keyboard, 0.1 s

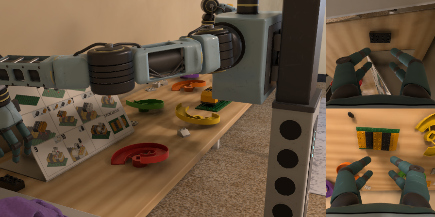R 180 303 1632, -2 100 0, -44 -1 -90, 40, tips 18 -28 131, 19 28 131, -19 27 131, -19 -27 131. L -375 401 925, 11 98 16, -84 0 54, 42, tips 19 29 131, 19 -29 131, -19 -28 131, -19 28 131. Base. Camera 492, 0 30 95, 100 0 0

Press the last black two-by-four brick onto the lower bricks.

R> x1 L> f1
